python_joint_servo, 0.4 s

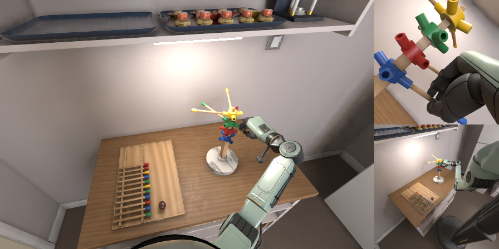R joints 55 31 85 66 -74 -69, 638 -413 232, 65 -1 -76, 73 27 63, 5, tips 19 41 149, 30 66 150, 8 65 150, -13 52 67. Torso joints 696. Base. Head -11 43. Camera 111 -15 821, 72 -14 -68, -19 -98 0
arm.servo_j([0.964, 0.536, 1.480, 1.158, -1.286, -1.204])
arm.gripper.move(0.005)
arm.move_thumb(0.019, 0.041, 0.149)
arm.move_index(0.030, 0.066, 0.150)
arm.move_middle(0.008, 0.065, 0.150)
arm.move_ring(-0.013, 0.052, 0.067)
torso.move(0.696)
base.move(0.000, 0.000, 0.000)
head.move(-0.191, 0.752)

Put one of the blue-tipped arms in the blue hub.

arm.servo_j([0.961, 0.527, 1.492, 1.156, -1.285, -1.198])
arm.gripper.move(0.004)
arm.move_thumb(0.020, 0.041, 0.148)
arm.move_index(0.030, 0.065, 0.150)
arm.move_middle(0.008, 0.066, 0.150)
